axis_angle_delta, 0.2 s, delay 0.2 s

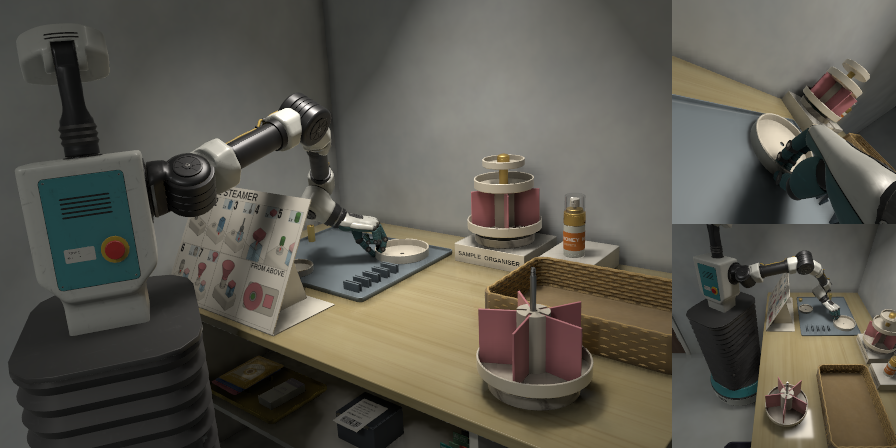R 361 -663 823, -7 -29 -96, -21 -93 29, 0, tips 15 40 124, 24 52 125, 6 53 124, -10 41 58, -20 37 57. Base. Camera -1212 -141 1399, 93 -25 -28, -28 -96 -9

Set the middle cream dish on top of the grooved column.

position: 0.1 0.1 2.7; rotation: -0.80 0.59 0.10 0.1; thumb: 0.1 1.4 -0.5; index: -0.2 -0.8 -0.3; middle: -0.1 -0.6 -0.3; ring: 0.0 0.0 0.0; little: 0.0 0.1 0.0
base: 0.0 0.0 0.0
